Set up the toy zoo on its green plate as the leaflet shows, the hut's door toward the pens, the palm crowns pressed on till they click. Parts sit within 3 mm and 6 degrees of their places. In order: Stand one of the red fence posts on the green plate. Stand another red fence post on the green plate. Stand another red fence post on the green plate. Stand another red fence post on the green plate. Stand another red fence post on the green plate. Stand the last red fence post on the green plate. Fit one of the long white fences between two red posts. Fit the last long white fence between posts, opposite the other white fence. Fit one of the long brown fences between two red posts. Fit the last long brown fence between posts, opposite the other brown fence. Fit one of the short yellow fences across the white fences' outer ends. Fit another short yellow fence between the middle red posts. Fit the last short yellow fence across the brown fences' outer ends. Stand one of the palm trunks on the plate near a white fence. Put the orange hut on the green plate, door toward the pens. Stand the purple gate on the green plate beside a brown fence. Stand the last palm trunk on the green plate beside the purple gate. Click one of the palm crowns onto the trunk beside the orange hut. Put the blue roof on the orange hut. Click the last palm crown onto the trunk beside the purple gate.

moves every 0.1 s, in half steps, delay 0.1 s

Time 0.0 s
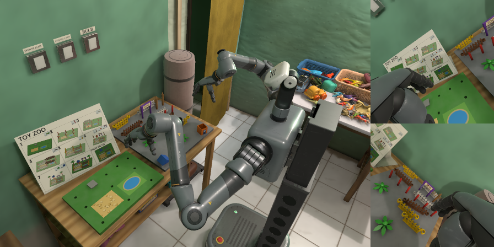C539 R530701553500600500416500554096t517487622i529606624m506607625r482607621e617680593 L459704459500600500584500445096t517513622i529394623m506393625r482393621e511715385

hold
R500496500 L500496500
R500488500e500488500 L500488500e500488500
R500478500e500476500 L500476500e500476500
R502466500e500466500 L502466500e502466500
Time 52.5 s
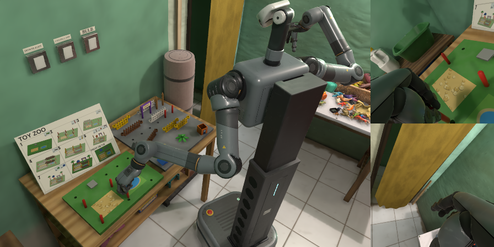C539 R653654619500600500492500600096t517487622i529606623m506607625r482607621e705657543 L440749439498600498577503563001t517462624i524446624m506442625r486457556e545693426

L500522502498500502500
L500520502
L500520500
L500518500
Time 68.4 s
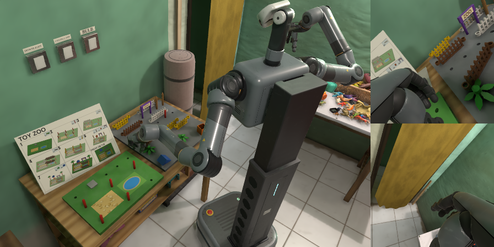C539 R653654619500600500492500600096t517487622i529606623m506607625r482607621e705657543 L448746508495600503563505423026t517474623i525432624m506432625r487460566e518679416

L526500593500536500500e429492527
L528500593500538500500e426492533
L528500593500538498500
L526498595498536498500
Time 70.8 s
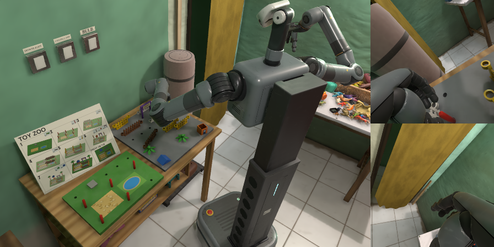C539 R653654619500600500492500600096t517487622i529606623m506607625r482607621e705657543 L476749595499600501450501413025t517474623i525432624m506432625r487460566e478683490

L504528498t501494499i500502500m500504499r500500499
L500534498t500498500m500501500r500500501
L500530498t500501500
L500522500i500501500r500500501
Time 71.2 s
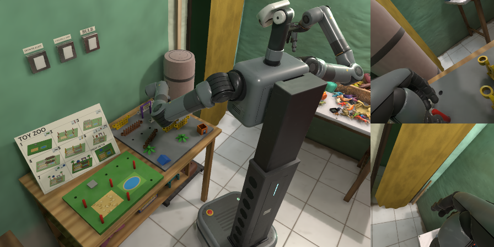C539 R653654619500600500492500600096t517487622i529606623m506607625r482607621e705657543 L476755595501600501450501413020t517471623i525434624m506435624r487460567e480685491

Lt500501500
L502502500
hold
hold
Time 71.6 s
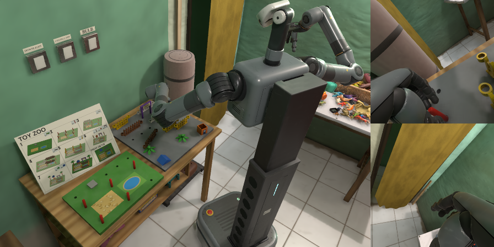C539 R653654619500600500492500600096t517487622i529606623m506607625r482607621e705657543 L477757595500600501450501413021t517472623i525434625m506434625r487460567e480685491

Lt500498500i500502500m500503500
Lt500496500i500505500m500505500
Lt500496500m500505500
Lt500496500i500505500m500505500
Lt500496500i500505500m500505500
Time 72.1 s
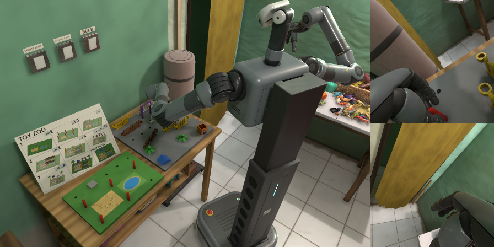C539 R653654619500600500492500600096t517487622i529606623m506607625r482607621e705657543 L477757595500600501450501413013t517468623i525439625m506439625r487460567e480685491

Lt500496500i500505500m500505500
Lt500496500i500505500m500505500
Lt500501500i499505500m500500499
Lt500499500i500502500m500502499
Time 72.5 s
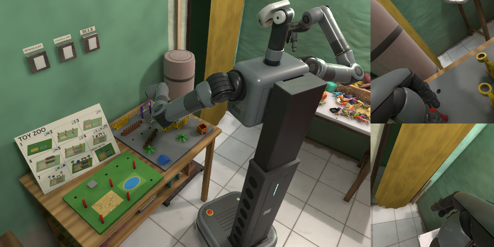C539 R653654619500600500492500600096t517487622i529606623m506607625r482607621e705657543 L477756595500600501450501413005t517466624i524445625m506443625r487460567e480685491

Lt500493498i500502499m500504498r500500499
Lt501488497i500503498m500507498r500500497
Lt501486496i500504498m500508497
Lt500490497m500507497r500500497
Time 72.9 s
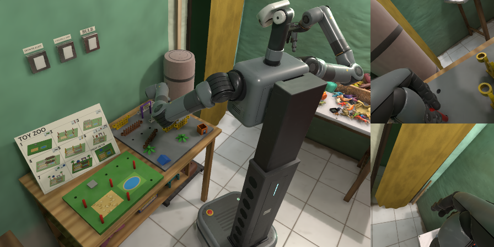C539 R653654619500600500492500600096t517487622i529606623m506607625r482607621e705657543 L477757595500600501450501413002t518463623i524447624m506443625r487460565e480685491

Lt500493497i500502499r500500497
Lr500500497
Lr500500497
Li500501500m500506497r500500497
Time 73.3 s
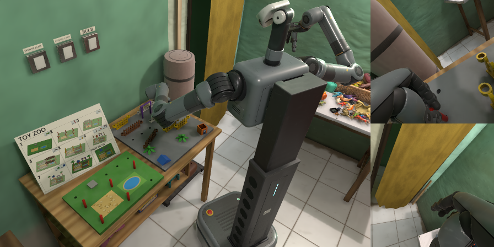C539 R653654619500600500492500600096t517487622i529606623m506607625r482607621e705657543 L477757595500600501450501413002t518464623i524447623m506444625r487460562e480685491

L500498500
L500488500r500499497
L500472500
L498448496
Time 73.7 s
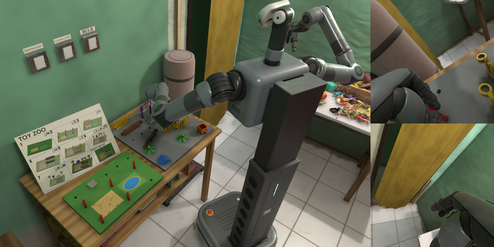C539 R653654619500600500492500600096t517487622i529606623m506607625r482607621e705657543 L477754595500600501450501413002t518464623i524447624m506444625r487459558e480685491

L498430490500498500500t499492498r500499499
L498430464500488500500
L495444432500478500500t499490497i500503499m500507497r500499499
L492470410500472500500t500489497
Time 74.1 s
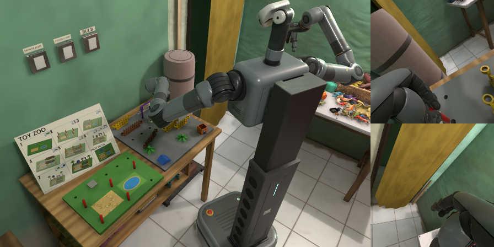C539 R653654619500600500492500600096t517487622i529606623m506607625r482607621e705657543 L476741590500600501455501411002t518464623i524447624m506443625r487458557e475680478

L490492399500470498500t500489496m500508496r500499500
L492500398500470498500
L493502396500468500500m500509496
L493502396498468500500
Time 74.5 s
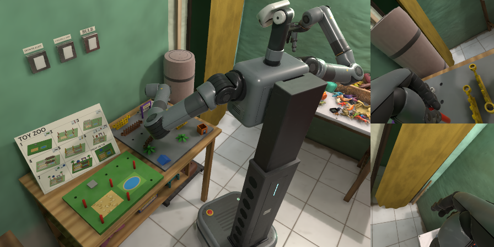C539 R653654619500600500492500600096t517487622i529606623m506607625r482607621e705657543 L473738565500600502480502402001t518463623i524447624m506443625r486457557e477674454

L493502396498468500500e534470399
L493502396500468500500e546476404
L493502396500468500500e556478406
L493502396500468500500
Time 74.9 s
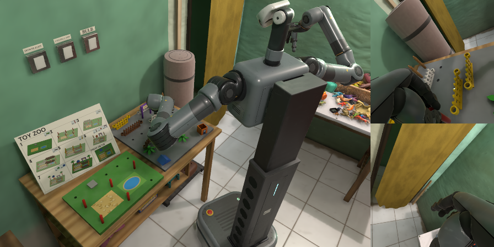C539 R653654619500600500492500600096t517487622i529606623m506607625r482607621e705657543 L472738545500600502501502400001t518463623i524447624m506443625r486457557e486668432

L493502396498468500500
L491502395498468500500
L491504395498468500500
L491504393500468500500
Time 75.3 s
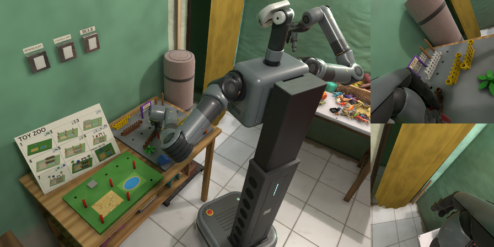C539 R653654619500600500492500600096t517487622i529606623m506607625r482607621e705657543 L470738523500600501525501403001t518463623i524447624m506443625r486457557e503664416

L491502393500466500500
L493502394498468502500
L493502394498468502500
L493502396500468500500e619508481
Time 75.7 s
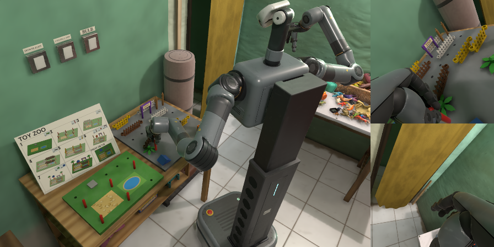C539 R653654619500600500492500600096t517487622i529606623m506607625r482607621e705657543 L468738500499600501547502412001t518463623i524447624m506443625r486457557e524659405

L490502397500468500500e642546504
L492504398498468500500e643562526
L496510402498468500500e620554537
L498530420500474498500e586552544
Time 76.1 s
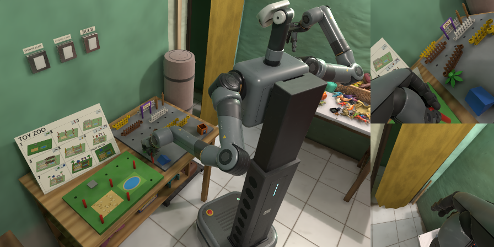C539 R653654618500600500492500600096t517487622i529606623m506607625r482607621e705657543 L465738478498600501568502426001t518463623i524447624m506443625r486457557e553669408

L496548444498484498500e550546538
L495548472498492500500
L498536490t499492498i500502499
L500518500t498494498i500501499m500508496
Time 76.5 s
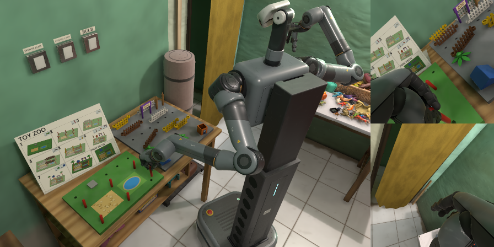C539 R653654619500600500492500600096t517487622i529606623m506607625r482607621e705657543 L464747467498600500575501434001t518463623i524447624m506443625r486457557e559676414

hold
Lt499493498
hold
L500502500
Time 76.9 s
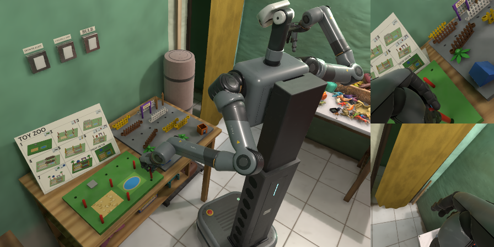C539 R653654619500600500492500600096t517487622i529606623m506607625r482607621e705657543 L464748467498600500575502434002t517464623i524447623m506444625r486457557e559676414

L500508500500498504500
L500516502500498508500
L502520502500500508500t499492497
L502520502
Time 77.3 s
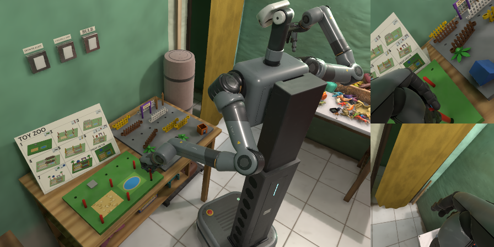C539 R653654619500600500492500600096t517487622i529606623m506607625r482607621e705657543 L464750468495600500576504435002t517464623i524447623m506444625r486457557e561678416

L500520500t499491497
L500520500m500508496
L500516500500500502500
L500514500
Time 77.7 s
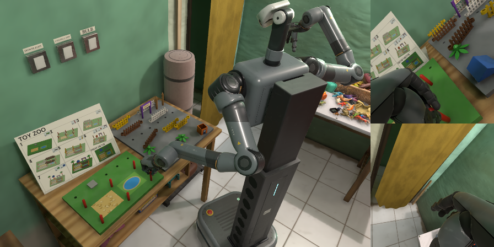C539 R653654619500600500492500600096t517487622i529606623m506607625r482607621e705657543 L464755468493600500575505434002t517464623i524447623m506444625r486457557e561680418

Li500502500m500509496
Lt500490497
hold
Li500502499m500509495
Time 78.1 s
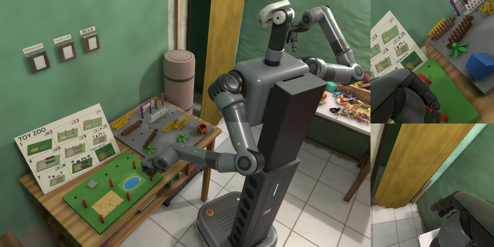C539 R653654619500600500492500600096t517487622i529606623m506607625r482607621e705657543 L464756468493600500575506434001t517463623i524448624m506444625r486457557e562680418

Lt500493498i500501499m500507496
Lt500498499m500502499
Lt500501500i500499500m500499500
Lt500501500i500499500m500499500
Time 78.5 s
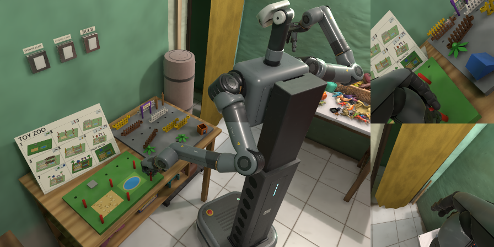C539 R653654619500600500492500600096t517487622i529606623m506607625r482607621e705657543 L464756468493600500575505434002t517464623i524447623m506443625r486457557e562680418

Lt500502500i500498501m500498500
Lt500502500i500497501m500498500
Lt500506500i501491501m500493500r500501502
Lt500508500i501489500m500492499r500501505
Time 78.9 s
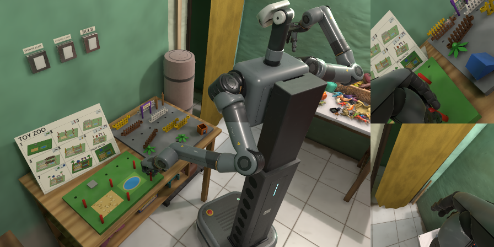C539 R653654619500600500492500600096t517487622i529606623m506607625r482607621e705657543 L464756468493600500575505434008t517466623i524445624m506440625r486457557e562680418

Lt499505500m500495499r500501505
Lm500498500r500501505
L500498500r500501505
L500488500r500501504
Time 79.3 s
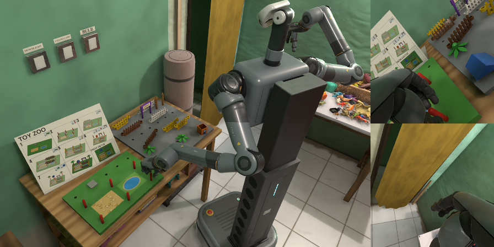C539 R653654619500600500492500600096t517487622i529606623m506607625r482607621e705657543 L464756468493600500575506434022t517472623i525435624m506434625r487459563e562680418

L500476500r500501503
L500470500
L500470500
L500482500
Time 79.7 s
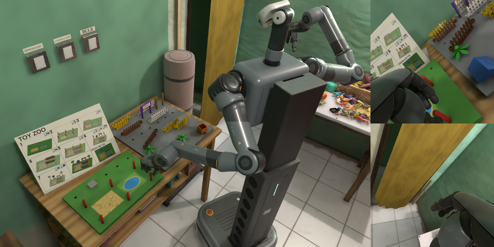C539 R653654619500600500492500600096t517487622i529606623m506607625r482607621e705657543 L464751468492600500575506435022t516473623i525434624m506434625r487460567e562678416

hold
L500500500
hold
L500498500t500499501i500501501m500502500
L500488504t501497500i500501500m500502499
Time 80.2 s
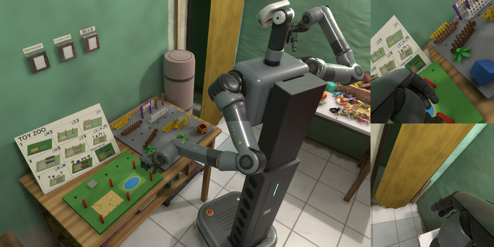C539 R653654619500600500492500600096t517487622i529606623m506607625r482607621e705657543 L464749468493600500575505434022t516472623i525434624m506434625r487460567e562677416

L499478514t500499500i500501500m500501500
L500482544
L499490576500502498500
L498496598e473552531
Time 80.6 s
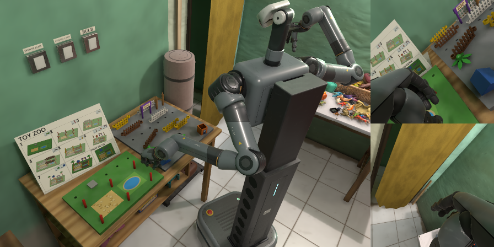C539 R653654618500600500492500600096t517487622i529606623m506607625r482607621e705657543 L464746477493600500575505434020t517471623i525435624m506435625r487460567e561682419

L497498608500502498500e453542518
L499500608e445540520
L499502608500502498500
L499500608
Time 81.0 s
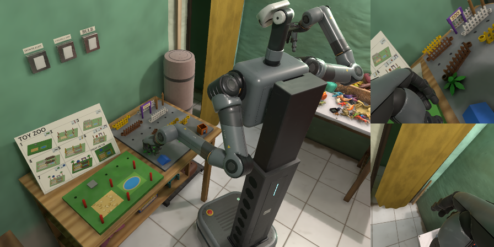C539 R653654618500600500492500600096t517487622i529606623m506607625r482607621e705657543 L464746503495600500574504433020t517471623i525435624m506435625r487460567e551692426

L499500610500502500500e440546545
L499500610500504500500e434538545
L497500606500502498500e445542562
L497500606500502498500
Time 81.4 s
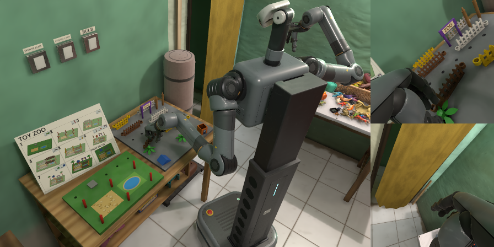C539 R653654619500600500492500600096t517487622i529606623m506607625r482607621e705657543 L465746524496600500573503432020t517471623i525435624m506435625r487460567e539703438

L499500608
L499500610500502498500
L499500610
L499498608502502498500
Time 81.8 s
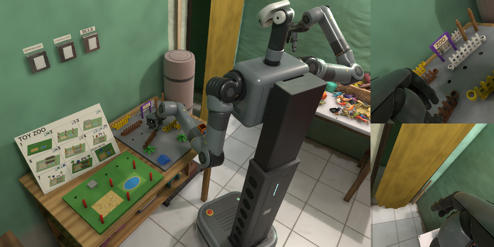C539 R653654619500600500492500600096t517487622i529606623m506607625r482607621e705657543 L465746548497600500572502431020t517471623i525435624m506435625r487460567e530710456

L499498608
L499500606e454504580
L497500606500502500500e443496574
L495500606e450490580
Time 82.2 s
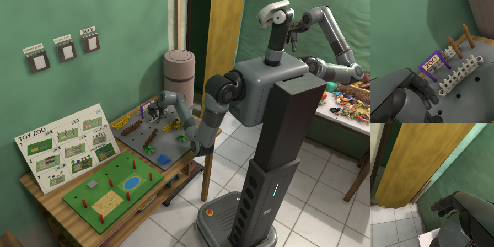C539 R653654619500600500492500600096t517487622i529606623m506607625r482607621e705657543 L465746572499600500571501430020t517471623i525435624m506435625r487460567e520711475

L497500606502502498500
L500506598
L500514584
L500522550502502500500e482488537
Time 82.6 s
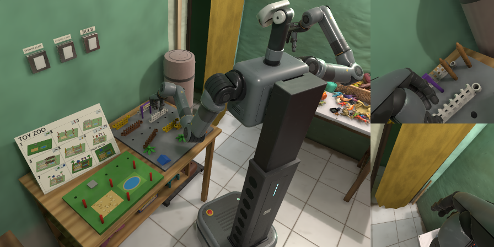C539 R653654619500600500492500600096t517487622i529606623m506607625r482607621e705657543 L465748593500600500571500429020t517471623i525435624m506435625r487460567e515708493

L499524518e486494507
L498518500e494500498
hold
hold
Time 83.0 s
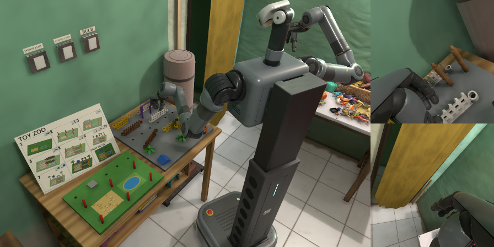C539 R653654618500600500492500600096t517487622i529606623m506607625r482607621e705657543 L465751596500600501570501429020t517471623i525435624m506435625r487460567e513707494

hold
L500506500t500498500i500502500m500503500
L500514498500498500500i500501500m500502500
L500526498t501494499i500503500m500504499r500500498
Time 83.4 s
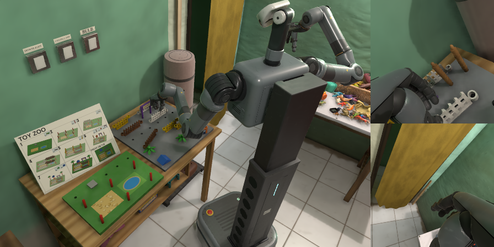C539 R653654619500600500492500600096t517487622i529606623m506607625r482607621e705657543 L465753596500600501571501429017t517470623i525437624m506437625r487460567e513707494

L500532500t501500500i500500501m500501500r500500501
L500528500t500496499i500502499m500503499r500500499
L500520500t500501501i500501500m500499500r500500501
Lm500499500
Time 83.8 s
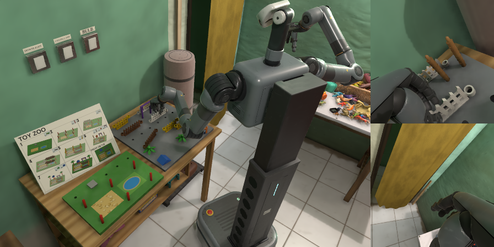C539 R653654619500600500492500600096t517487622i529606623m506607625r482607621e705657543 L465759596500600501571501429012t517467623i525438624m506439624r487460566e514708494

hold
hold
hold
Lt500496500i500503500m500502500
Lt500494500i499506500m500505500
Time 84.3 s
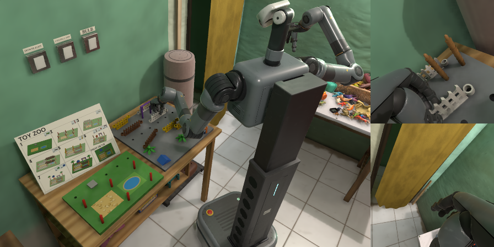C539 R653654619500600500492500600096t517487622i529606623m506607625r482607621e705657543 L465759596500600501571501429013t517468624i525439625m506438624r487460567e514708494

Lt500494500
Lt500494500i499506500m500505500
Li500503500m500505500
Lt500500499i500501499m500505500
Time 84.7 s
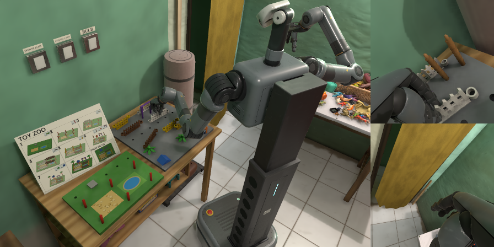C539 R653654619500600500492500600096t517487622i529606623m506607625r482607621e705657543 L465759596500600501571501429002t517463625i524444626m506444625r487460567e514708494

Lt501493498i500505498m500502499
Lt502482493i499510496m500505496r500500498
Lt503473489i499514495m500508495r500500497
Lt503473488i499515494m500510494
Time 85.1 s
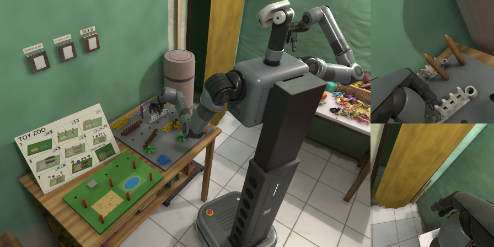C539 R653654619500600500492500600096t517487622i529606623m506607625r482607621e705657543 L465759596500600501571501429000t517461623i524445625m506445624r487460565e514708494

Lr500500497
Lt504475489r500500497
Lt504478491i499514495m500509496r500500497
Lt503482493i499512495m500507496r500500497
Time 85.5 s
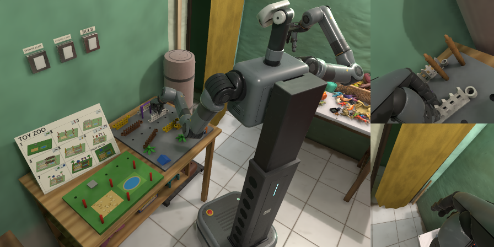C539 R653654619500600500492500600096t517487622i529606623m506607625r482607621e705657543 L465759596500600501571501429000t516460623i524445625m506445624r487460561e514708494

Lr500500497
L500498500
L500488500m500507497r500499498
L500470500
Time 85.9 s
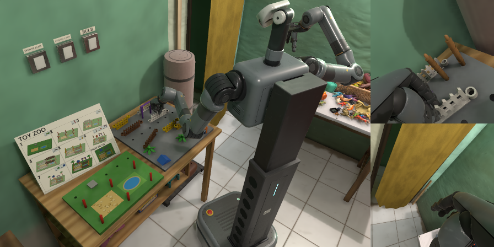C539 R653654619500600500492500600096t517487622i529606623m506607625r482607621e705657543 L465758596500600501571501429000t516461623i524445625m506445624r487460558e514708494

L500444498
L496424490r500499499
L486426461t504481492m500508496
L475446431t504478491i499513495m500509495r500499499
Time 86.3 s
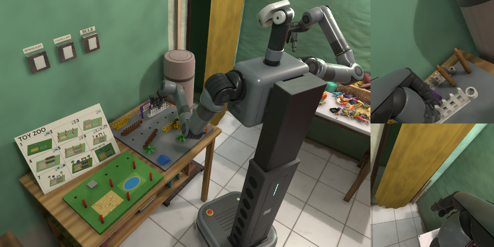C539 R653654619500600500492500600096t517487622i529606623m506607625r482607621e705657543 L464744592499600501571501429000t516461623i524445625m506445624r487458557e513708491

L466472408t504476489i499515494m500510494
L462492400500498498500t504475489
L460500398m500510495r500499500
L462500398i499516493
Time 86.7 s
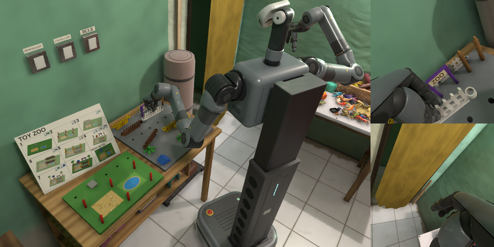C539 R653654619500600500492500600096t517487622i529606623m506607625r482607621e705657543 L455740571500600501572501430000t517460623i524445625m506445623r486457556e513709475

L462500398498498500500e497492422
L462500398e499488426
L462500398
L462500398498500498500
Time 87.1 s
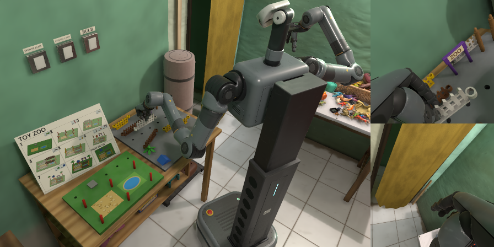C539 R653654619500600500492500600096t517487622i529606623m506607625r482607621e705657543 L446740546500600501572501431000t516460623i524445625m506445624r486457556e513707459

L460500398498498498500
L460500400
L462500400
L462500398
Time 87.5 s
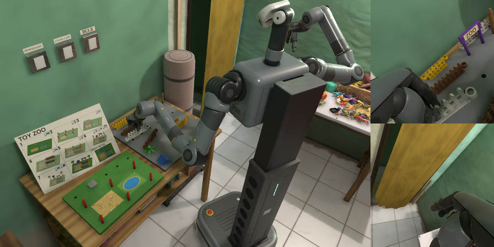C539 R653654619500600500492500600096t517487622i529606623m506607625r482607621e705657543 L438740527500600500573500431000t516460623i524445625m506445624r486457556e515702445

L462500398498498498500
L462500398
L462500398500498500500
L462500400500498500500
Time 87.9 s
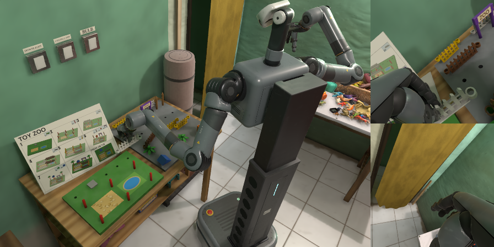C539 R653654619500600500492500600096t517487622i529606623m506607625r482607621e705657543 L430740505501600500573499432000t516460623i524445625m506445624r486457556e516696434

L462498398
L462498398498498500500
L460500398
L460500400500498500500
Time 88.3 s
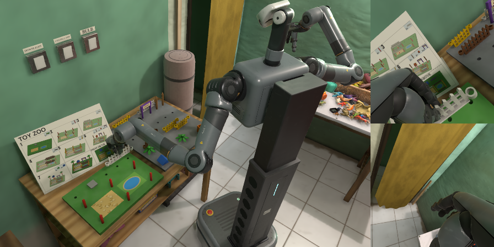C539 R653654619500600500492500600096t517487622i529606623m506607625r482607621e705657543 L421740483501600499574498433000t516460623i524445625m506445624r486457556e516690426

L462500400
L462500398
L462498398498498500500
L462498400
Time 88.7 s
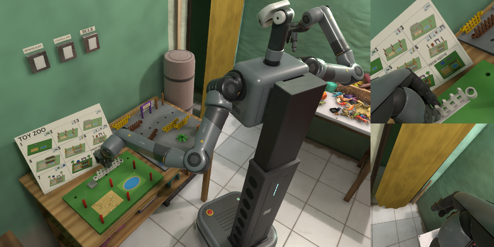C539 R653654619500600500492500600096t517487622i529606623m506607625r482607621e705657543 L412740461501600499575498434000t516460623i524445625m506445624r486457556e514684422

L466500406500498500500
L470500419500498500500
L478508445t505475489
L489514472
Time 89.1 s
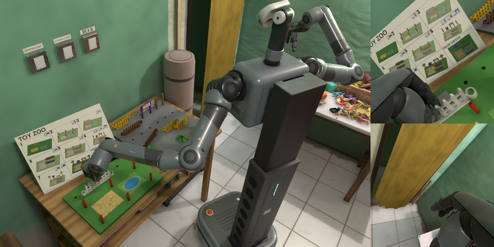C539 R653654618500600500492500600096t517487622i529606623m506607625r482607621e705657543 L406741443502600499575498434000t516460623i524445625m506445624r486457556e509681422

L496510490
hold
hold
hold
